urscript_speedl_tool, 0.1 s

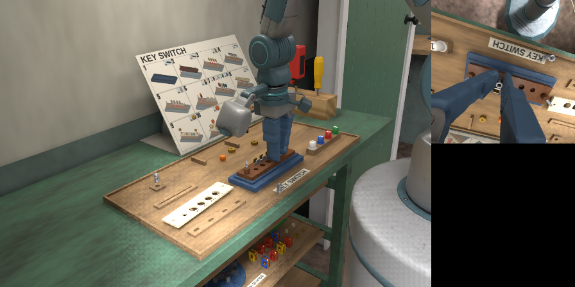R 118 390 810, 3 100 2, -68 4 -73, 11. Camera 442, -2 40 92, 100 6 0

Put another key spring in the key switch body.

speedl(in_tool([-0.003, -0.004, 0.004, -0.14, 0.00, 0.00]), a=5)
rq_move(233)
